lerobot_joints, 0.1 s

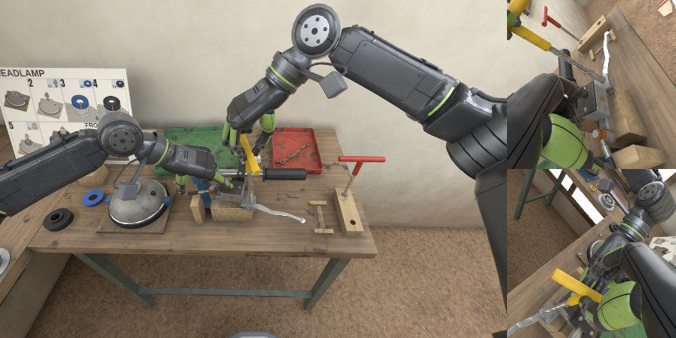R joints 90 24 -71 89 113 -80 -40, 437 5 1042, 0 0 -100, -27 96 0, 9, tips 17 40 122, 23 64 124, 4 64 123, -10 40 67, -22 39 60. L joints 65 52 -66 111 91 -59 -36, 447 115 913, 18 -6 -98, -8 99 -7, 72, tips 15 12 123, 16 -106 124, 7 -43 75, -10 -40 66, -22 -39 59. Torso joints 385. Base. Head 0 47. Camera 103 1 1353, 68 0 -73, 0 -100 0
{"right_j1.pos": 89.6, "right_j2.pos": 24.3, "right_j3.pos": -71.4, "right_j4.pos": 88.5, "right_j5.pos": 113.0, "right_j6.pos": -80.0, "right_j7.pos": -40.0, "right_grip.pos": 9, "right_thumb_x.pos": 16.8, "right_thumb_y.pos": 40.0, "right_thumb_z.pos": 121.7, "right_index_x.pos": 22.7, "right_index_y.pos": 63.6, "right_index_z.pos": 124.2, "right_middle_x.pos": 4.3, "right_middle_y.pos": 64.1, "right_middle_z.pos": 122.8, "right_ring_x.pos": -9.9, "right_ring_y.pos": 40.2, "right_ring_z.pos": 66.5, "right_little_x.pos": -21.6, "right_little_y.pos": 39.2, "right_little_z.pos": 60.0, "left_j1.pos": 64.7, "left_j2.pos": 51.7, "left_j3.pos": -65.8, "left_j4.pos": 111.1, "left_j5.pos": 91.4, "left_j6.pos": -59.2, "left_j7.pos": -36.4, "left_grip.pos": 75, "left_thumb_x.pos": 15.3, "left_thumb_y.pos": 12.4, "left_thumb_z.pos": 122.9, "left_index_x.pos": 15.7, "left_index_y.pos": -105.7, "left_index_z.pos": 123.7, "left_middle_x.pos": 6.6, "left_middle_y.pos": -43.2, "left_middle_z.pos": 74.6, "left_ring_x.pos": -10.1, "left_ring_y.pos": -39.9, "left_ring_z.pos": 66.0, "left_little_x.pos": -21.7, "left_little_y.pos": -39.4, "left_little_z.pos": 59.4, "t1.pos": 384.6, "forward.pos": 0.0, "left.pos": 0.0, "turn_left.pos": 0.0, "pan.pos": 0.1, "tilt.pos": 47.1}

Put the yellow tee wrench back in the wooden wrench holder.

{"right_j1.pos": 90.2, "right_j2.pos": 24.1, "right_j3.pos": -71.1, "right_j4.pos": 88.2, "right_j5.pos": 113.3, "right_j6.pos": -80.5, "right_j7.pos": -39.7, "right_grip.pos": 0, "right_thumb_x.pos": 18.0, "right_thumb_y.pos": 53.9, "right_thumb_z.pos": 115.7, "right_index_x.pos": 21.9, "right_index_y.pos": 56.3, "right_index_z.pos": 122.1, "right_middle_x.pos": 4.6, "right_middle_y.pos": 56.9, "right_middle_z.pos": 119.8, "right_ring_x.pos": -9.9, "right_ring_y.pos": 40.2, "right_ring_z.pos": 66.6, "right_little_x.pos": -21.4, "right_little_y.pos": 39.2, "right_little_z.pos": 60.1, "left_j1.pos": 64.7, "left_j2.pos": 51.7, "left_j3.pos": -65.8, "left_j4.pos": 111.1, "left_j5.pos": 91.4, "left_j6.pos": -59.2, "left_j7.pos": -36.4, "left_grip.pos": 75, "left_thumb_x.pos": 15.4, "left_thumb_y.pos": 12.0, "left_thumb_z.pos": 122.6, "left_index_x.pos": 15.6, "left_index_y.pos": -105.4, "left_index_z.pos": 123.7, "left_middle_x.pos": 6.6, "left_middle_y.pos": -43.2, "left_middle_z.pos": 74.7, "left_ring_x.pos": -10.1, "left_ring_y.pos": -39.9, "left_ring_z.pos": 65.9, "left_little_x.pos": -21.4, "left_little_y.pos": -39.4, "left_little_z.pos": 58.8, "t1.pos": 384.6, "forward.pos": 0.0, "left.pos": -0.1, "turn_left.pos": 0.0, "pan.pos": 0.1, "tilt.pos": 47.1}
